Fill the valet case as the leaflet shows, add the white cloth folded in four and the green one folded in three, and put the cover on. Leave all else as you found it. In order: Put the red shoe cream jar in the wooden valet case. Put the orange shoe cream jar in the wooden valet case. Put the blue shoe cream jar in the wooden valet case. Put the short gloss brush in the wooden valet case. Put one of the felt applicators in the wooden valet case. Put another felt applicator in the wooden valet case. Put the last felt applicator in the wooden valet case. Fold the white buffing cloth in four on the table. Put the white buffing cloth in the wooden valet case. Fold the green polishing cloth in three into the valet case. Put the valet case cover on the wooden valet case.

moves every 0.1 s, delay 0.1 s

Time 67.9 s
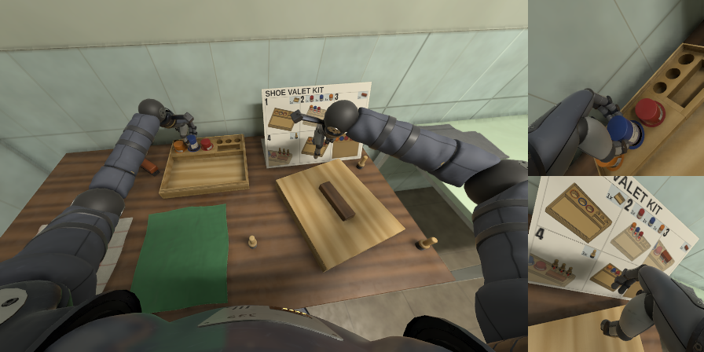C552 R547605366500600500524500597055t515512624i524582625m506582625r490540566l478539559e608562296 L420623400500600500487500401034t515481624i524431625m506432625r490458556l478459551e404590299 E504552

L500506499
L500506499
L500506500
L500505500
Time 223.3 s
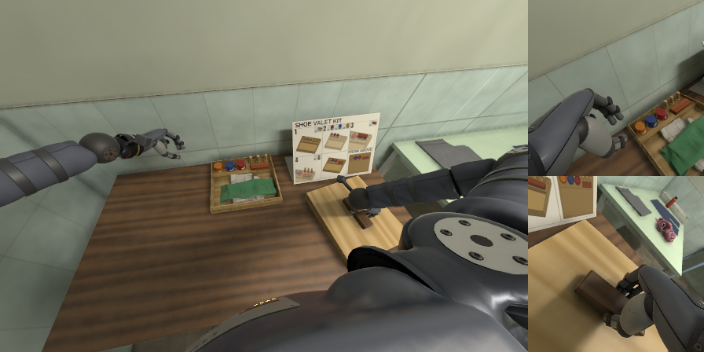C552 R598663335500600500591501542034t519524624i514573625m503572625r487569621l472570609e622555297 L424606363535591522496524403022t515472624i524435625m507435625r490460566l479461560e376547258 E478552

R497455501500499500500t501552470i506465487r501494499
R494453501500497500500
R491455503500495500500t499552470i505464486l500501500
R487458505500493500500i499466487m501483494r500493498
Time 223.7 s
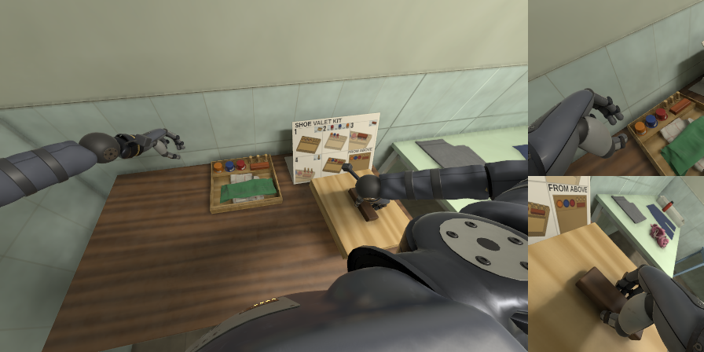C552 R596645336499600500590501544034t520523624i522573626m504572625r488570622l473567609e627549287 L424606363535591522496524403022t515472624i524435625m507435625r490460566l479461560e376547259 E478552

R484459507500492500500
R480461508500491500500t500553470i505465487l500499500
R478462508500490500500
R475465509500490500500
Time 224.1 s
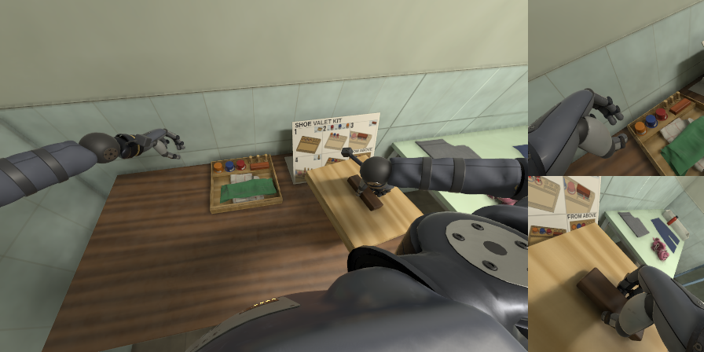C552 R589628339500600499583501555034t519524624i518574625m504572625r487569621l473567609e629547283 L424606363535591522496524403022t515472624i524435625m507435625r490460566l479461560e376547258 E478552

R472469511501490500500
R467475513501489500500t500553469i500466487
R464481514500489500500
R461487515500489500500
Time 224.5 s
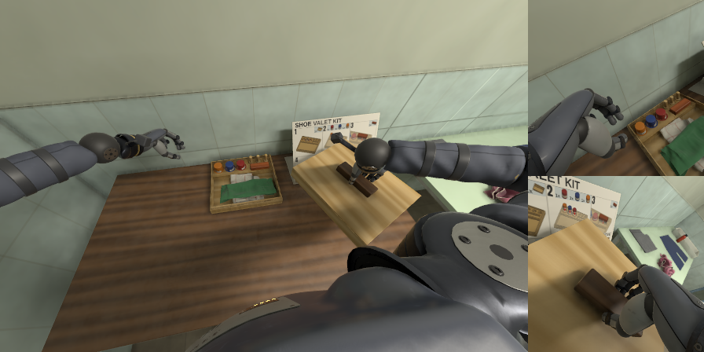C552 R576616344500600500573500568035t517523624i520573625m505572625r487571622l473569609e626549291 L424606363535591522496524403022t515472624i524435625m507435625r490460566l479461560e376547259 E478552

R460493515500490500500
R459496515500490500500t503554470i499468488l501496499
R459498516500490501500e477502535
R459498516500490501500
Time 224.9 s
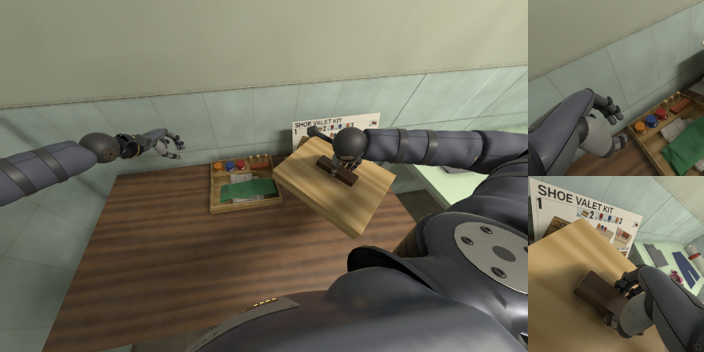C552 R558614351500600500562500579035t514523624i518572625m505572625r487571622l473569609e617551306 L424606363535591522496524403022t515472624i524435625m507435625r490460566l479461560e376547258 E478552

R459498516501490500500i503467487
R459499515501490500500
R459498515500491500500
R459498515500491500500
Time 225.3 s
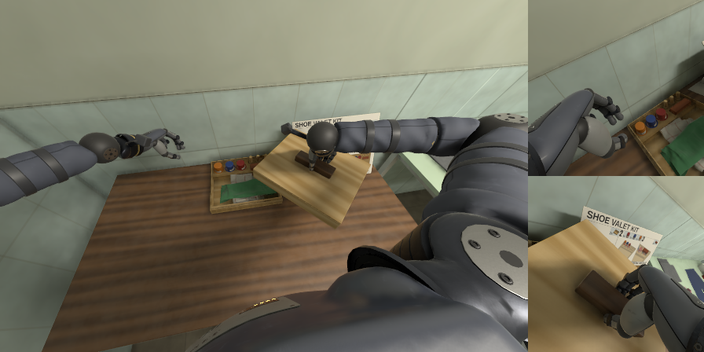C552 R540614358500600500549500587035t514523624i516572625m504572625r487571622l472568609e604553320 L424606363535591522496524403022t515472624i524435625m507435625r490460566l479461560e376547258 E478552

R459498515500490500500
R459498515500490501500
R459497515501490501500i504466487l500498500e469498519
R460498515501490500500
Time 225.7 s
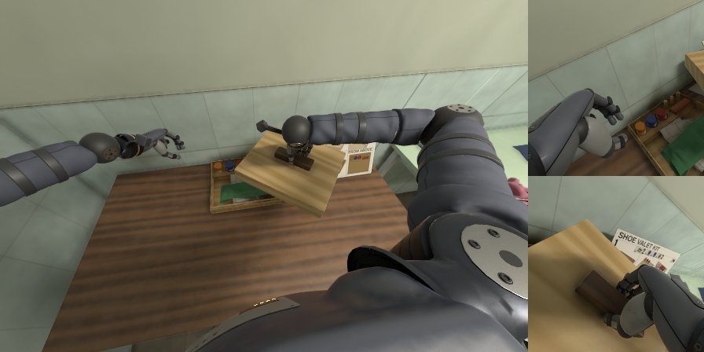C552 R522614365500600499536501593035t514523624i516573625m504572625r487570622l472568609e591554329 L424606363535591522496524403022t515472624i524435625m507435625r490460566l479461560e376547258 E478552

R460498515501490500500
R459499515500490501500i499469488l500498500
R460501515500490501500
R461506514500490500500
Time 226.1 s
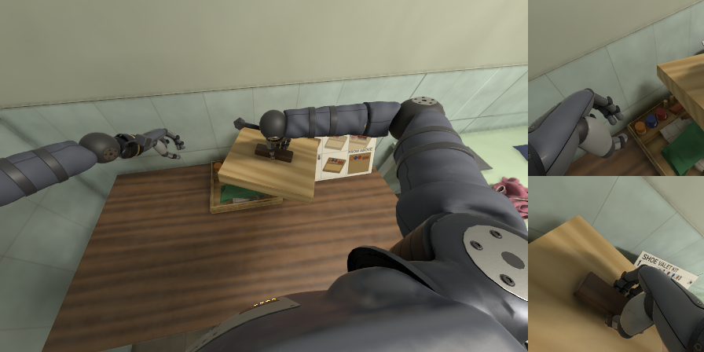C552 R504614372500600499521501598035t512523624i522572625m505572625r487573622l472568609e577555335 L424606363535591522496524403022t515472624i524435625m507435625r490460566l479461560e376547258 E478552

R463511514501490500500e471506508
R466518513501489501500e473507506
R470525511501489501500t506554470l501500500e476510504
R474531509501489500500e478515502
